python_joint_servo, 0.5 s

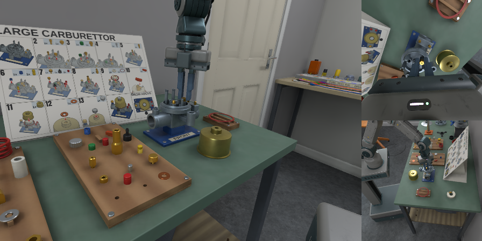R joints 16 29 -18 97 11 55 38, 511 -257 100, 0 0 -100, -97 -23 0, 12. Torso joints 483. Camera 236 237 243, 46 -81 -36, -85 -52 7
arm.servo_j([0.281, 0.506, -0.320, 1.697, 0.187, 0.967, 0.667])
arm.gripper.move(0.012)
torso.move(0.483)

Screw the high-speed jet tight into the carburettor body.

arm.servo_j([0.143, 0.527, -0.510, 1.714, 0.301, 0.977, 1.514])
arm.gripper.move(0.009)
